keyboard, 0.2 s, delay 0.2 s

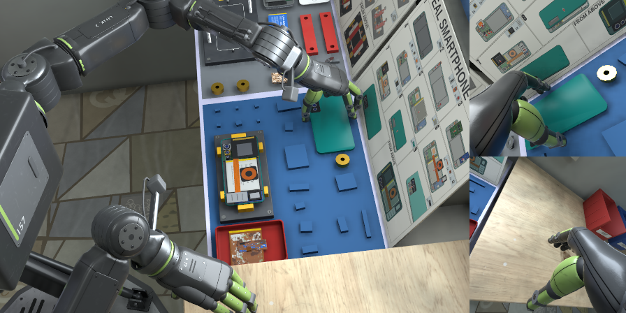R -136 1089 565, 0 100 0, 98 0 -21, 96, tips 15 -12 123, 21 106 124, 4 106 125, -13 107 122, -28 104 102. L 81 1238 1054, 1 100 -1, -100 1 -9, 84, tips 15 3 125, 24 -95 127, 6 -97 125, -10 -40 66, -21 -39 59. Base. Camera 1264, -7 79 61, 100 9 0

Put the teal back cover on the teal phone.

L> f1 s1 x13 thumb 0 -14 1 index 0 4 1 middle 0 7 0 ring 0 0 -3 little 0 0 -3
